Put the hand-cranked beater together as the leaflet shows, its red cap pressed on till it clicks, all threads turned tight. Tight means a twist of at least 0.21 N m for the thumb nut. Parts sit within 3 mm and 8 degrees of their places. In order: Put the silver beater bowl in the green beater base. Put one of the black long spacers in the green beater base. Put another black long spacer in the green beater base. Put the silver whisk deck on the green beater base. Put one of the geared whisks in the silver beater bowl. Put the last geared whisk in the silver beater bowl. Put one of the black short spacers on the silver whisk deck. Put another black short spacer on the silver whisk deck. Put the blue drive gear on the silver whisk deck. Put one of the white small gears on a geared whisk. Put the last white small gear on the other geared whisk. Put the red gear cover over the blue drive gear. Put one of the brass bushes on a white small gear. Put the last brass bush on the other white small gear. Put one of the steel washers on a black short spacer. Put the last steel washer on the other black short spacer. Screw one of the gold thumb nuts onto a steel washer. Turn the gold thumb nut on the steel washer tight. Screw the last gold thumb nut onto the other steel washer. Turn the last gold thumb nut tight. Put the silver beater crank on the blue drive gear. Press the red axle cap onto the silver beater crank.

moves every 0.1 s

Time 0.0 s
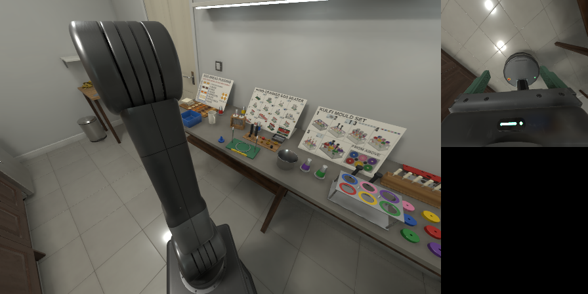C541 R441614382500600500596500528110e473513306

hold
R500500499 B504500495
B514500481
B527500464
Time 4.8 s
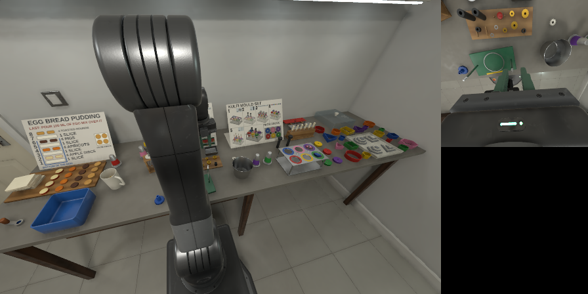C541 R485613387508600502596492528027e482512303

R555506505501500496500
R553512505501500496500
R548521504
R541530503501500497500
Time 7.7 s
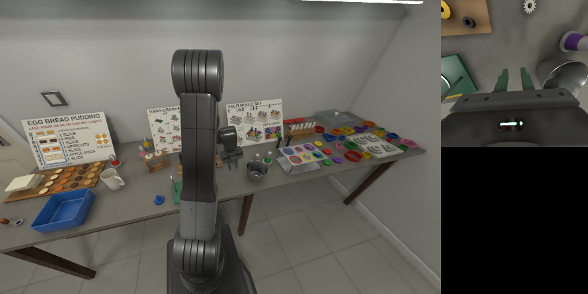C541 R517656391514599504595485528027e489523338

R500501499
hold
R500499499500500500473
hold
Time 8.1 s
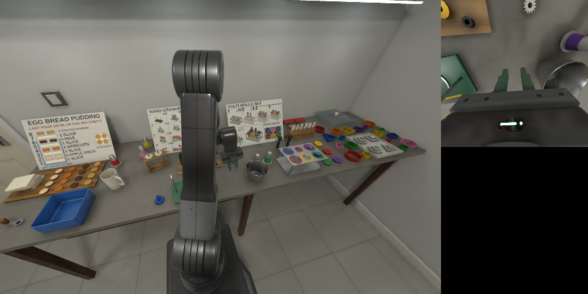C541 R517656391514599504595485528027e489523338

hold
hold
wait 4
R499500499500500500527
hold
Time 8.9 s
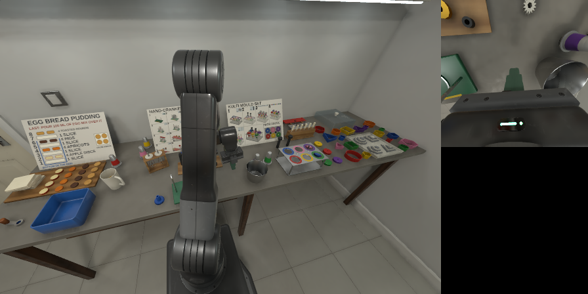C541 R517656391514599504595485528000e489523338

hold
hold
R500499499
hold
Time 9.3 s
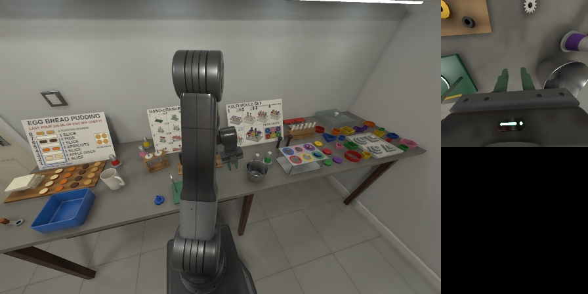C541 R517656391514599504595485528027e489524338

R500495499
R500489499
R499481499
R499472499
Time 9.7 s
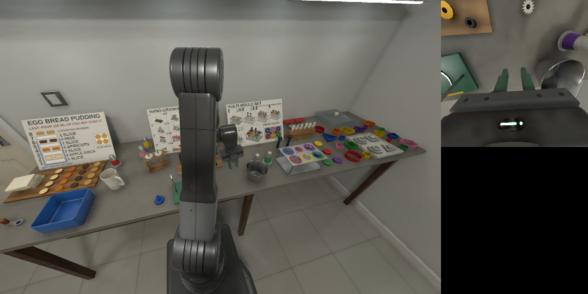C541 R517653390514599504595485528027e489522334

R500471500
R500477499
R500486499
hold
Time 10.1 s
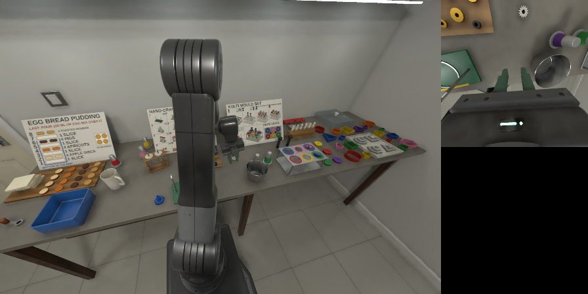C541 R517642391514599504595485528027e488518327

R500498500
hold
hold
R503498497
